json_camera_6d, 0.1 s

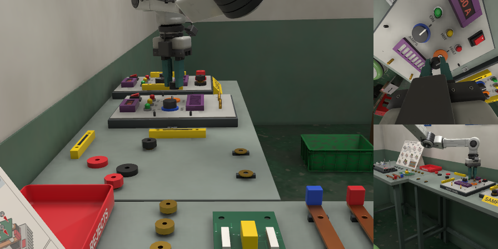R -35 -117 1122, 4 96 29, -87 -11 47, 24. Base. Camera 310, -3 -95 -30
{"arm": {"position": [-0.035, -0.117, 1.122], "rotation": [-0.483, 0.274, -0.832, -0.875, -0.110, 0.472], "gripper": 0.024}, "base": [0.000, 0.000, 0.000]}

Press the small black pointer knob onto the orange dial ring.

{"arm": {"position": [-0.042, -0.114, 1.135], "rotation": [-0.431, 0.282, -0.857, -0.902, -0.104, 0.419], "gripper": 0.000}, "base": [0.000, 0.000, 0.000]}
